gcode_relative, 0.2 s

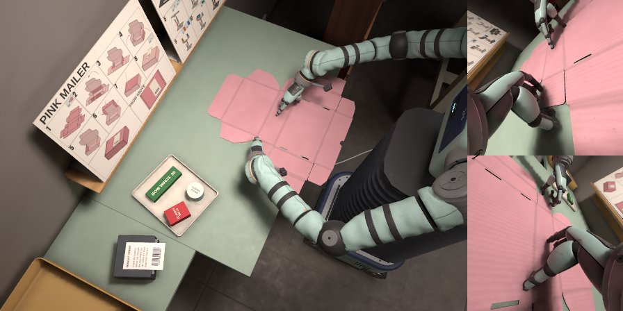R 518 -38 11, 1 1 -100, 49 87 2, 60, tips 12 -10 103, 13 88 104, 5 37 63. L 544 179 1, 7 -12 -99, -50 85 -14, 27, tips 13 -12 90, 13 -67 92, 5 -37 63. Base. Camera 398 684 1178, 17 -36 -92, -90 -44 1

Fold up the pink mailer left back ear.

T1 G91 G1 X0.0 Y0.0 Z0.0 A0.0 B0.0 C0.0 S45.4
T2 G91 G1 X0.0 Y-4.9 Z-2.0 A0.0 B0.0 C0.0 S27.0
